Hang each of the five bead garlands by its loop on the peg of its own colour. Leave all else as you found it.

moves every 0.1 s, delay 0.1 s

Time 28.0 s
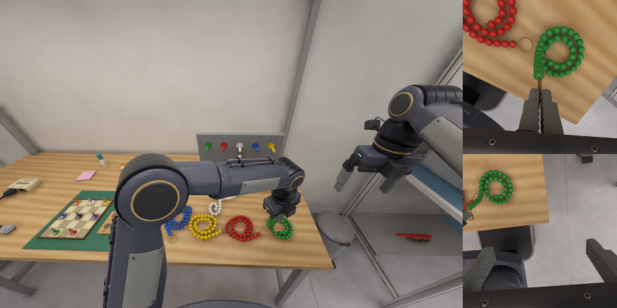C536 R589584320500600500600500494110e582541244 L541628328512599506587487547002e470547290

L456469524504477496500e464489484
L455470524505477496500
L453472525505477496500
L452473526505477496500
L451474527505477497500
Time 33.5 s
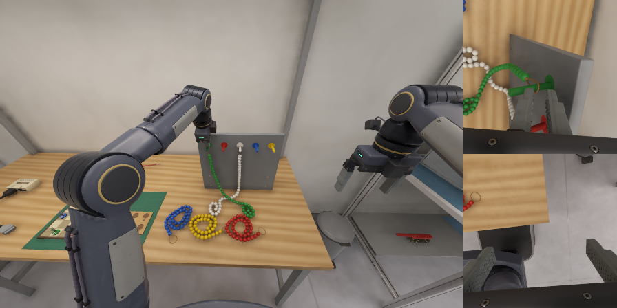C536 R589583320500600500600500494110e582541244 L476589389501592539502461592014e450546293

hold
L503496480
L508494462
L517500453498502500500
L526513453496504500500
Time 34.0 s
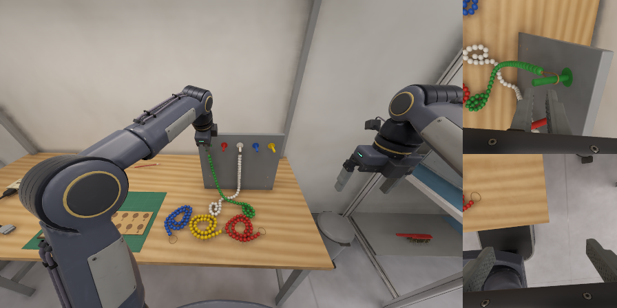C536 R589583320500600500600500494110e582541244 L478588379501592539503461592014e447543286

L534524457494505500500
L536530462493506501500
L536534468492507501500
L537537471492507501500
L538541473492508501500
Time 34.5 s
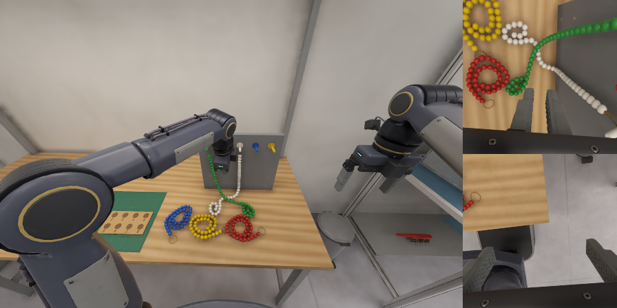C536 R589583320500600500600500494110e582541244 L497604358504596528514472595014e448541279

L537542476492508501500
L537543478491508501500
L535544480491508502500
L534546482492508502500
L532547484493508502500e528517524
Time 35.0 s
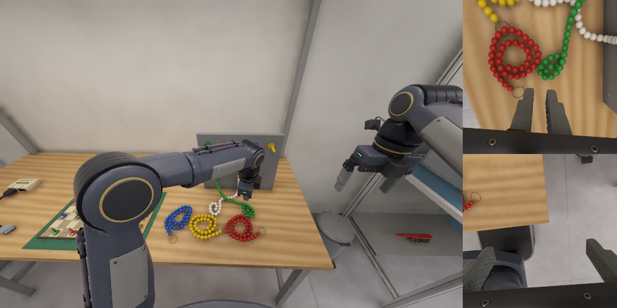C536 R589583320500600500600500494110e582541244 L518628346503599512529488595014e460544287

L529548486494507501500
L524547489495505501500
L518544491496504501500
L511535495497503501500
L504520497498502500500
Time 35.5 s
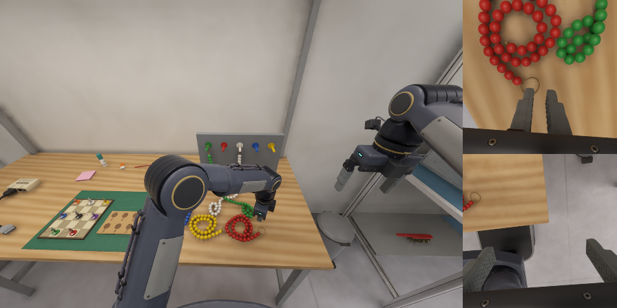C536 R589583320500600500600500494110e581541244 L531653340500600501539499592014e475554299

L500506499
hold
hold
L505512497501499500500
L510524496501498500500
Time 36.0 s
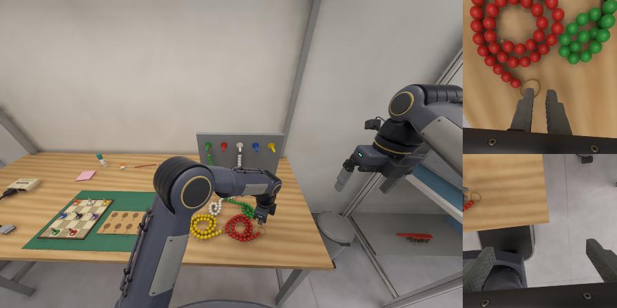C536 R589583320500600500600500494110e582541244 L532657340500600500540500592014e478557301

L506524497500498500500
L501518499
L499512499
L499507499
L499503499
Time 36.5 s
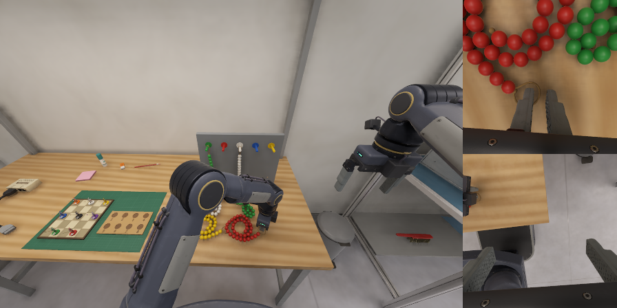C536 R589583320500600500600500494110e581541244 L535668339500600500538500593014e484561303

hold
hold
L499499499500500500486
hold
hold
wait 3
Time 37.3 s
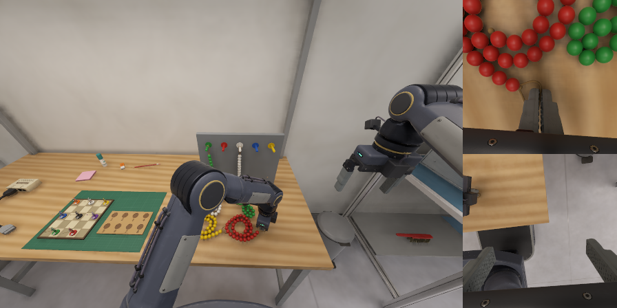C536 R589583320500600500600500494110e581541244 L535668339500600500538500593002e484562304

hold
hold
hold
hold
L497481500501500500500
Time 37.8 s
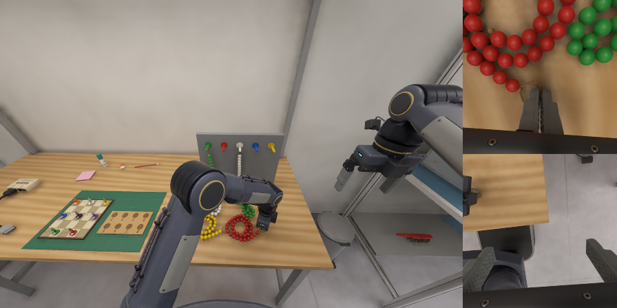C536 R589583320500600500600500494110e581541244 L535668339500600500538500593002e484562304

L495461501502499499500
L492449503503497499500e478478485
L488444506505495498500
L483444509506494498500
L479444511507493498500
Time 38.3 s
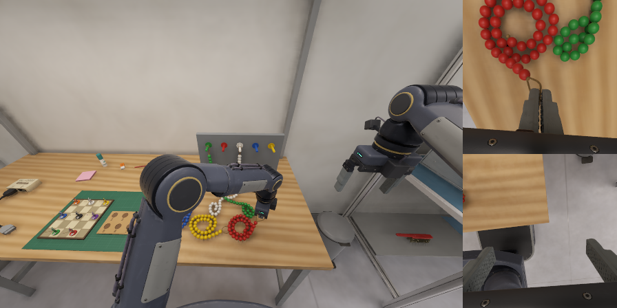C536 R589583320500600500600500494110e582541244 L531645342503600507532493594002e475552297

L474445514508492498500
L471449515509492498500
L468451517509492498500
L465451520509492499500
L463455523509492499500
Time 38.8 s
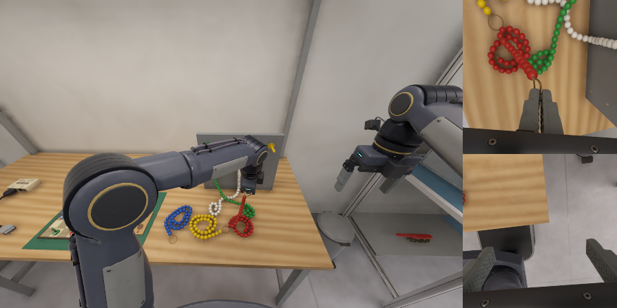C536 R589583320500600500600500494110e582541244 L516616350504597523518477596002e460543284

L462458525508492499500
L461459528508493499500
L464462529507494500500
L472469529505495500500
L482476527504497500500
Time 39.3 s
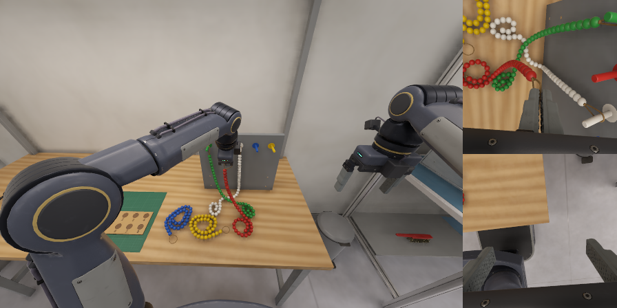C536 R589583320500600500600500494110e582541244 L496594365502593536505464593002e451541279

L491487516
hold
hold
L500499498
hold
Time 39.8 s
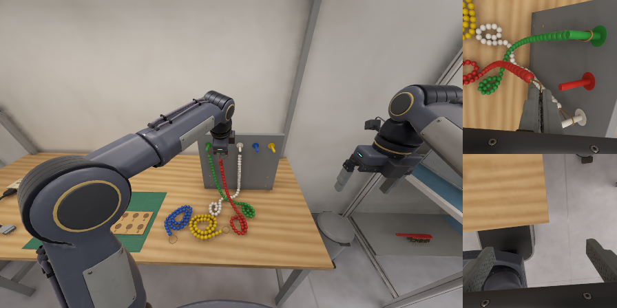C536 R589583320500600500600500494110e582541244 L493590371501592539503461592002e451541282

hold
hold
hold
hold
hold
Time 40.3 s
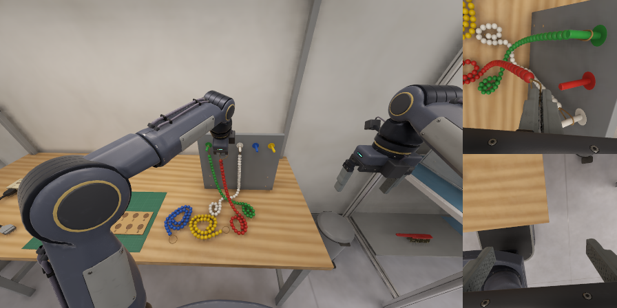C536 R589583320500600500600500494110e582541244 L493590371501592539503461592002e451541282

hold
hold
hold
hold
hold
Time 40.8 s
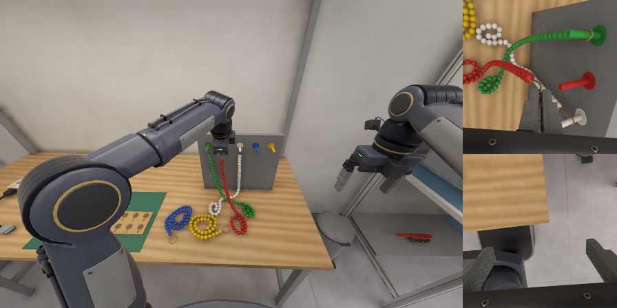C536 R589583320500600500600500494110e582541244 L493590371501592539503461592002e451541282

hold
hold
L499500508
L499501516
L500501518
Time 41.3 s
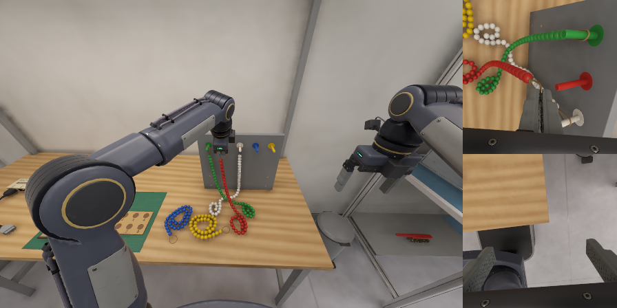C536 R589583320500600500600500494110e582541244 L493590374501592539503461592002e452542283

L500499516
L499497515
L499497516
L500498520
L500500521
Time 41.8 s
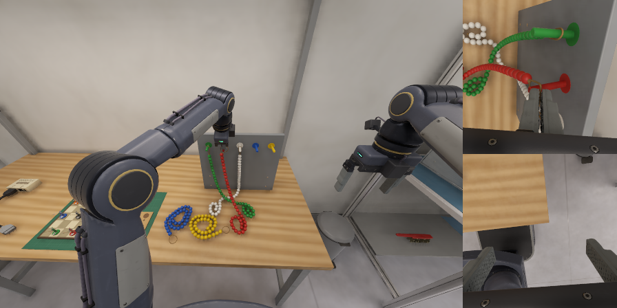C536 R589583320500600500600500494110e582541244 L493589382501592539503461592002e456545291

L500500513
hold
hold
hold
hold
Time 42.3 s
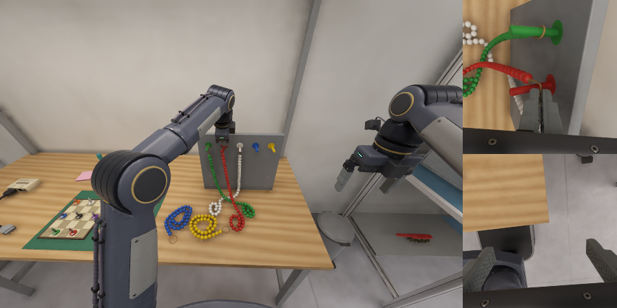C536 R589583320500600500600500494110e582541244 L493590388501592539503461592002e459549296

hold
hold
hold
L499499499
hold
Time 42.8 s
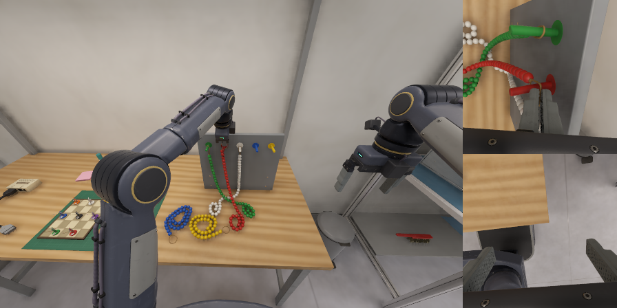C536 R589583320500600500600500494110e582541244 L493590388501592539503461592002e459549296

hold
hold
hold
hold
hold
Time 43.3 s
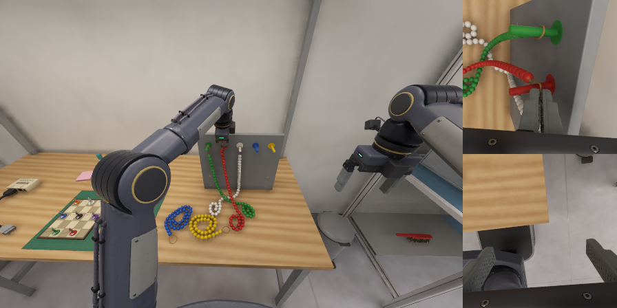C536 R589583320500600500600500494110e582541244 L493590388501592539503461592002e459549296

hold
hold
hold
hold
hold
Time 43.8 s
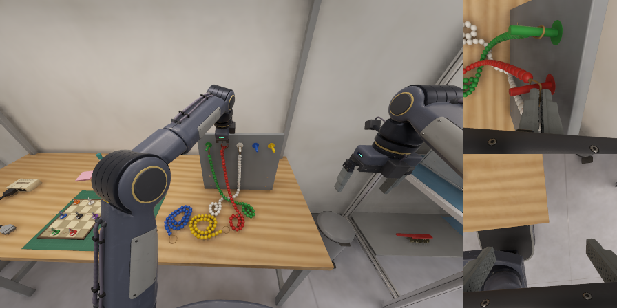C536 R589583320500600500600500494110e582541244 L493590388501592539503461592002e459549296

hold
hold
hold
hold
hold
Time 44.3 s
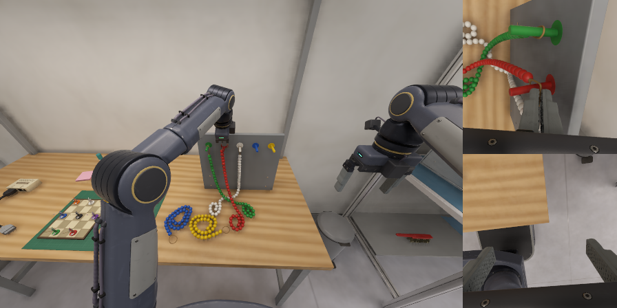C536 R589583320500600500600500494110e582541244 L493590388501592539503461592002e459549296

hold
hold
hold
hold
hold
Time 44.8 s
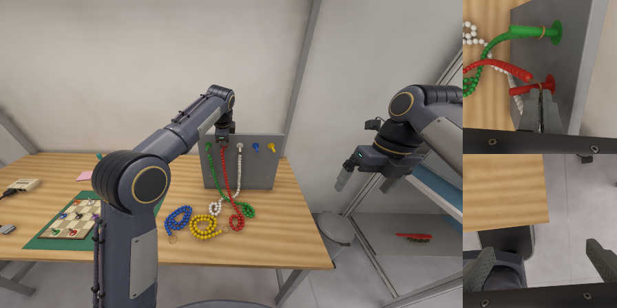C536 R589583320500600500600500494110e582541244 L493590388501592539503461592002e459549296

hold
hold
L499499499500500500512
hold
hold
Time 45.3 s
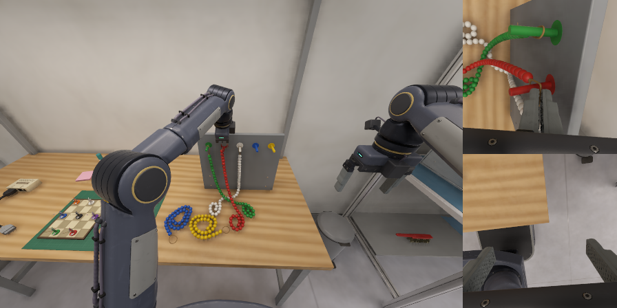C536 R589583320500600500600500494110e582541244 L493589389501592539503461592002e459549296

hold
hold
hold
hold
hold
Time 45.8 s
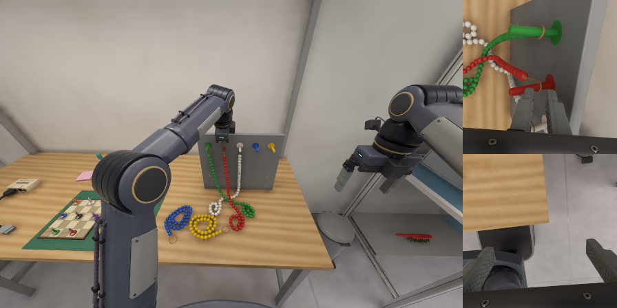C536 R589583320500600500600500494110e582541244 L493590389501592539503461592014e459549296

hold
hold
hold
hold
R481505503500497500460 L495491479
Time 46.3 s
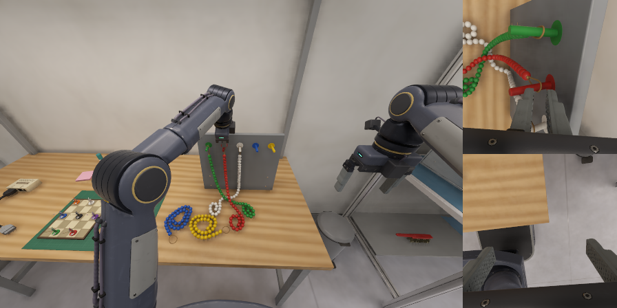C536 R589583320500600500600500494110e582541244 L493590389501592539503461592014e459549296

R463512507500493500460 L490484460
R453518508501491500460 L480484451498500499500
R449525510501489500460 L470489450494500500526
R448528511500487500460 L458496456492500500500
R448530512500486500460 L449502462490500500500
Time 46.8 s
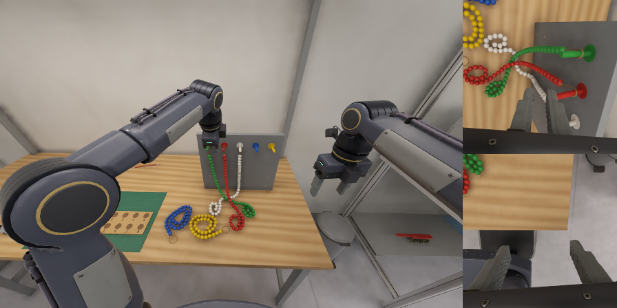C536 R568593325500600500599500510065e581541247 L483584367501594534503466594014e448541281

R450530511500485500460 L444508470489500501500
R450532510500484500471 L442512476488500501500
R452532510501485501500 L442515482488499500500
R453532510501485501500 L441516485489500500500
R453532510500484501500 L442516488490500501500
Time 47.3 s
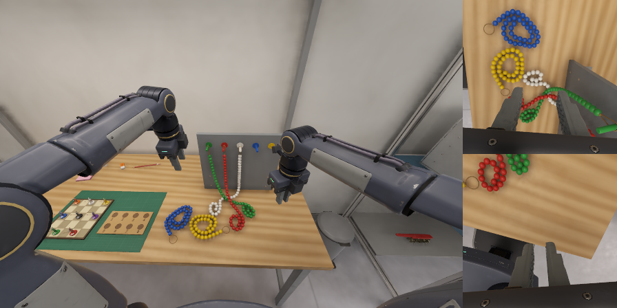C536 R541611331501600500593499538014e577541261 L453590354501599515503485599040e434540270

R452534510500483500500 L442517489491500501500
R455535511501485500500 L450515492493500501500
R456535510501485501500 L460512493494500501500
R457536509500486501500 L478506496
R457539510500486500500 L493502498
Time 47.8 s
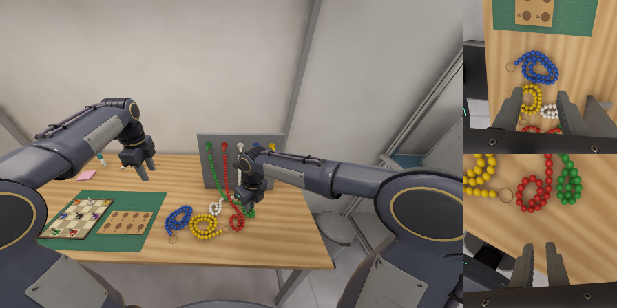C536 R518628336501600500579500561014e566544280 L428597349501600501503499600040e430541270

R461540509501487500500
R464542508501489501500
R474538506501492501500
R483533504501494501500
R493519502500497501500
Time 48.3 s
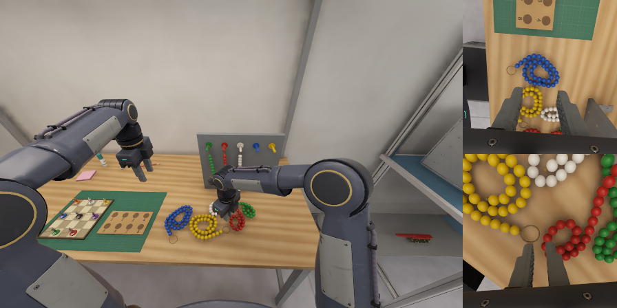C536 R496653341501600500563500578014e550554298 L426598349500600501503499600040e430541270

hold
R501499500501500500500
hold
hold
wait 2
R502499499 L502499499
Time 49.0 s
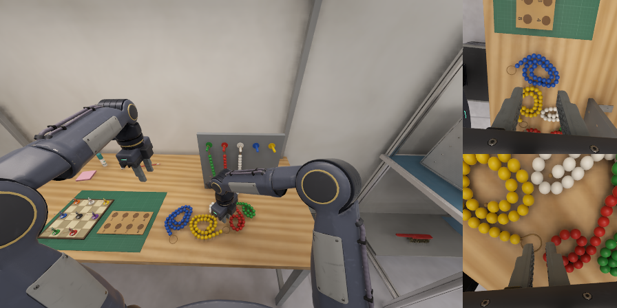C536 R495656342500600500561499579014e547556300 L426598349500600501503499600040e430541270

R503499499
L502499499
hold
hold
hold
R501507497500490500500
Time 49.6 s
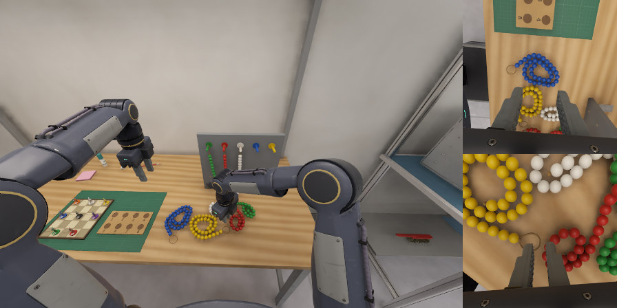C536 R496656342500600500561499579014e548556300 L426598349500600501503499600040e430541270

R502514495500479501500
R502517494500477501500
R501517495500480500500
R501517497500488500500
R501516499
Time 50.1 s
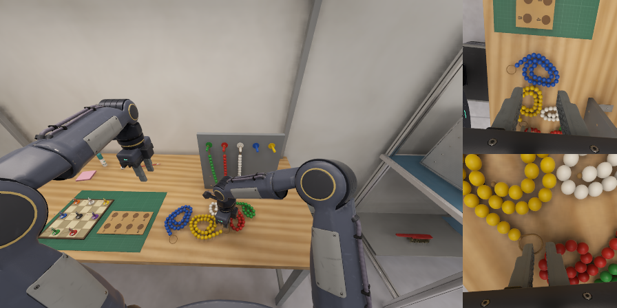C536 R496664340500600500532500595014e549559304 L426598349500600501503499600040e430541270

R501513499500499500500
R502511499500500500486
R501506499
hold
hold
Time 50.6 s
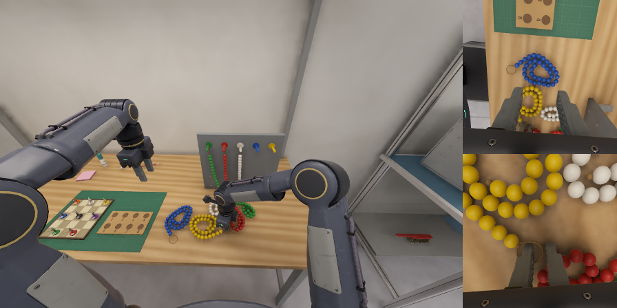C536 R496669340500600500530500595014e548561306 L426598349500600501503499600040e430541270

hold
hold
R501500500500500500500
hold
hold
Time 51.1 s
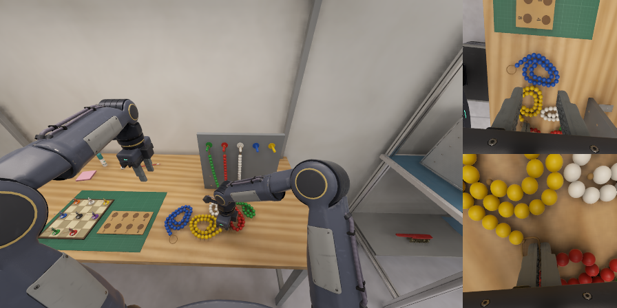C536 R496669340500600500530500595002e548561306 L426598349500600501503499600040e430541270

hold
R502481499
R505460500502500499500
R510446503504498498500
R515442505505496498500
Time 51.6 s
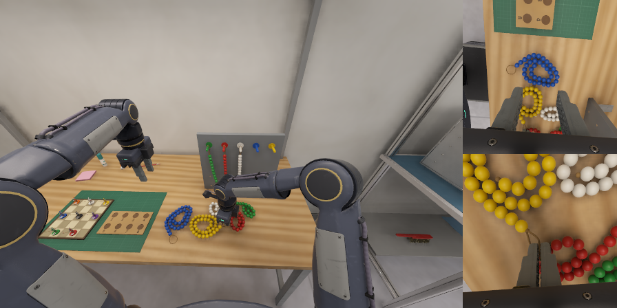C536 R497658340500600502530498595002e550557302 L426598349500600501503499600040e430541270

R522440508506495498500
R527442510508494498500
R531446512508494498500
R535449514508494498500
R538452516509494498500
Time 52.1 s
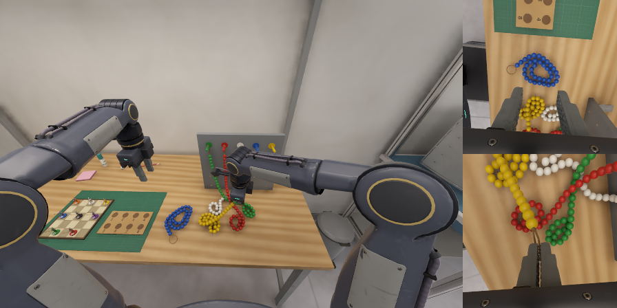C536 R511627346503599516520484597002e562547286 L426598349500600501503499600040e430541270

R541453518510494498500
R542456520509494498500
R543458522508494499500
R543460524508495499500
R540464526507496499500
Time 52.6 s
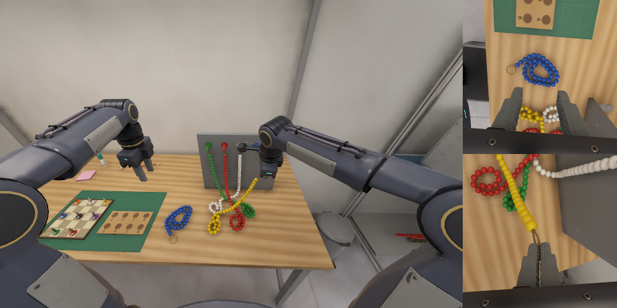C536 R533602358502595532508468594002e574543273 L426598349500600501503499600040e430541270

R532469528506496499500
R522476526
R511486516502499500500
hold
hold
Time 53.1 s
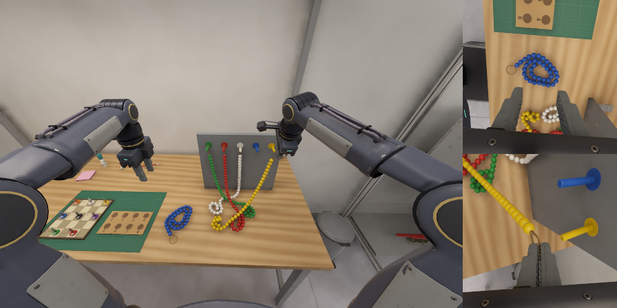C536 R546590369501592538503462592002e576544275 L426598349500600501503499600040e430541270

R501499498
hold
R500500499
hold
hold
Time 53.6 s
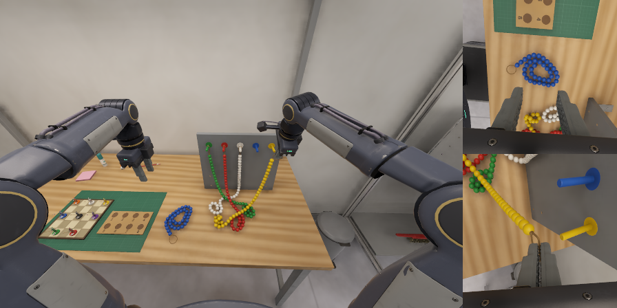C536 R546590369501592539503461592002e576544275 L426598349500600501503499600040e430541270

hold
hold
hold
hold
hold
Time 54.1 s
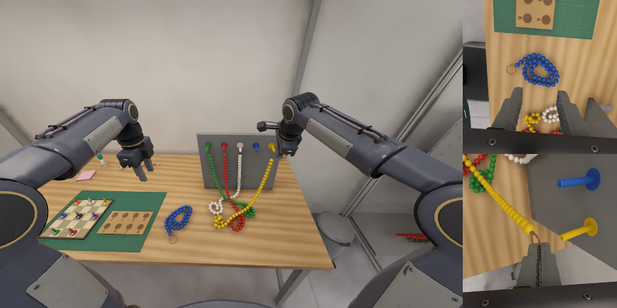C536 R546590369501592539503461592002e576544275 L426598349500600501503499600040e430541270

R500499508
R500499517
R501500519
R501499517
R501497515
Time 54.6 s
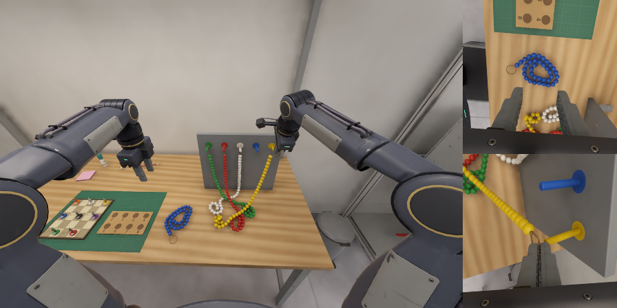C536 R546590376501592538503462592002e574546281 L426598349500600501503499600040e430541270

R501497516
R501498519
R501499520
R500500513
hold
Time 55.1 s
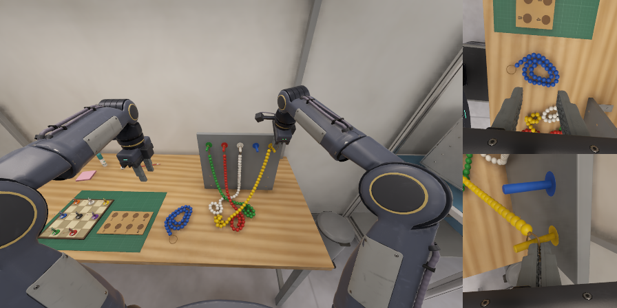C536 R546590387501592538503462592002e571551290 L426598349500600501503499600040e430541270

hold
hold
hold
hold
R500499499
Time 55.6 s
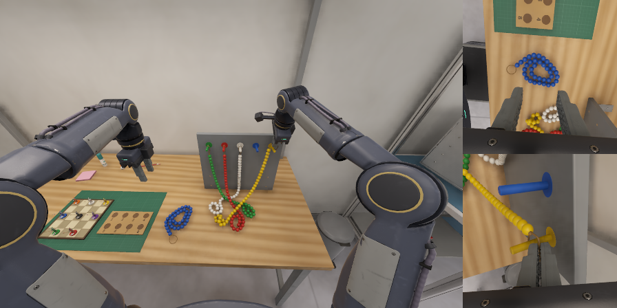C536 R546590387501592539503461592002e570551291 L426598349500600501503499600040e430541270

hold
hold
R500499499
hold
hold
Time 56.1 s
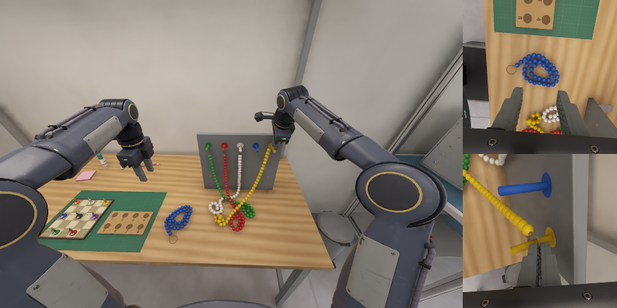C536 R546589387501592539503461592002e570551291 L426598349500600501503499600040e430541270

hold
hold
hold
hold
hold
